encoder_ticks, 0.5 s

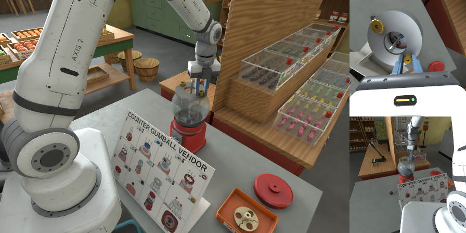R joints -20 29 101 0 50 -56, 564 184 330, 0 0 -100, 97 -24 0, 24. Torso joints 599. Base. Camera 191 -361 722, 34 70 -63, 91 -42 2
1820,2379,3194,2050,2616,1407,24,599,0,0,2048

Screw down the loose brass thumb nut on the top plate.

1822,2379,3194,2055,2616,2180,0,599,0,0,2048
